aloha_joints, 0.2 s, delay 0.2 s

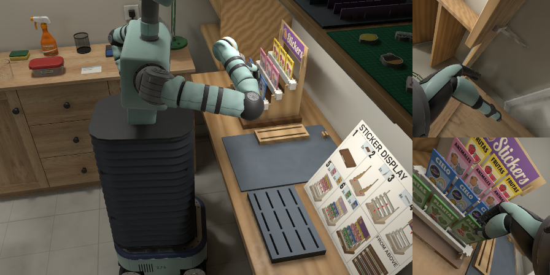R joints 81 30 -60 125 92 -132 135, 408 22 1027, 7 2 -100, 98 18 7, 1, tips 12 33 105, 18 47 105, 4 45 105. L joints -45 51 -49 112 -57 -99 169, 66 377 729, 47 33 -82, -67 -48 -57, 81, tips 13 10 103, 18 -89 104, 3 -90 105. Torso joints 252. Base. Camera 172 -1349 1844, 4 79 -62, 100 -5 -1
[-0.788, 0.889, -0.848, 1.950, -0.989, -1.735, 2.944, 1.00, 0.013, 0.010, 0.103, 0.018, -0.089, 0.104, 0.003, -0.090, 0.105, 1.414, 0.528, -1.045, 2.175, 1.610, -2.311, 2.358, 0.01, 0.012, 0.033, 0.105, 0.018, 0.047, 0.105, 0.004, 0.045, 0.105, 0.252, 0.000, 0.000, 0.000]

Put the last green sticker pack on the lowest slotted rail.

[-0.787, 0.889, -0.848, 1.948, -0.989, -1.735, 2.945, 1.00, 0.013, 0.010, 0.103, 0.018, -0.089, 0.104, 0.003, -0.090, 0.105, 1.404, 0.527, -1.046, 2.178, 1.597, -2.305, 2.351, 0.00, 0.012, 0.038, 0.103, 0.018, 0.044, 0.105, 0.004, 0.043, 0.104, 0.252, 0.000, 0.000, 0.000]
